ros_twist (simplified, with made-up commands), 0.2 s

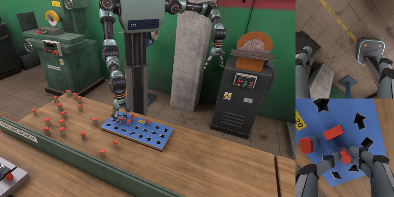R 591 -288 46, 3 -1 -100, 40 -92 2, 18, tips 0 -18 145, 12 17 147, -12 18 146. L 369 466 189, 0 0 -100, 0 -100 0, 126, tips 0 75 145, 12 -74 147, -12 -74 147. Base. Camera 1458 -427 730, -80 28 -53, 32 95 0

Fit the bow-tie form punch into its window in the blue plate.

right_twist: {linear: {x: -0.004, y: -0.004, z: 0.070}, angular: {x: 0.00, y: 0.00, z: 0.00}}
right_gripper: {position: 0.021}
right_thumb: {thumb_x: 0.000, thumb_y: -0.027, thumb_z: 0.000}
right_index: {index_x: 0.000, index_y: 0.019, index_z: 0.000}
right_middle: {middle_x: 0.000, middle_y: 0.021, middle_z: 0.001}
left_twist: {linear: {x: 0.000, y: 0.000, z: 0.000}, angular: {x: 0.00, y: 0.00, z: 0.00}}
left_gripper: {position: 0.126}
left_thumb: {thumb_x: 0.000, thumb_y: 0.000, thumb_z: 0.000}
left_index: {index_x: 0.000, index_y: 0.000, index_z: 0.000}
left_middle: {middle_x: 0.000, middle_y: 0.000, middle_z: 0.000}
cmd_vel: {linear: {x: 0.000, y: 0.000}, angular: {z: 0.00}}
